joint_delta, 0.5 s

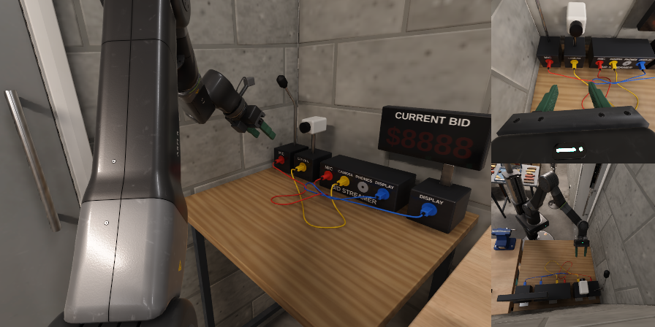R joints -13 42 75 -54 46 -101, 750 -9 206, 55 -46 -69, -57 -81 8, 60. Torso joints 464. Base. Camera -73 -157 420, 91 23 -35, 23 -97 -5

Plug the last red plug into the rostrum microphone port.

R501496504502498494500 B500500500
